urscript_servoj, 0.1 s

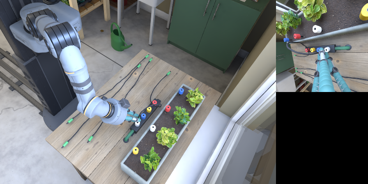R joints 22 -3 59 98 60 47 -126, 664 -27 104, 32 54 -78, 56 -77 -31, 14. Torso joints 838. Base. Camera 907 -414 973, -31 48 -82, 80 60 5
servoj([0.3889, -0.0528, 1.0243, 1.7163, 1.0526, 0.8167, -2.2019])
rq_move(227)
set_torso([0.838])
set_base([0.000, 0.000, 0.0000])

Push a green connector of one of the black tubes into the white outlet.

servoj([0.3886, -0.0529, 1.0248, 1.7152, 1.0513, 0.8173, -2.2007])
rq_move(255)
set_base([0.000, 0.000, 0.0001])
